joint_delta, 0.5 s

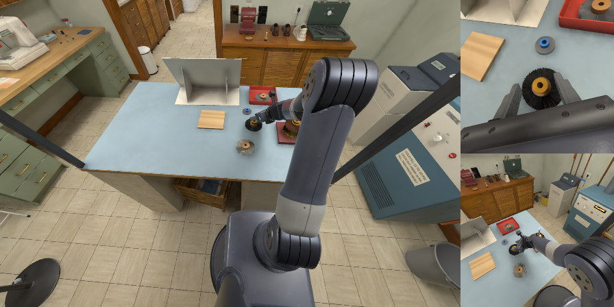R joints 5 42 89 69 30 84, 643 57 922, 57 42 -71, 58 -82 -1, 58. Torso joints 478. Base. Head 4 56. Camera 12 158 1492, 56 4 -83, 7 -100 0

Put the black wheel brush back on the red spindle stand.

R491561486584480412495 B500500500 E500499
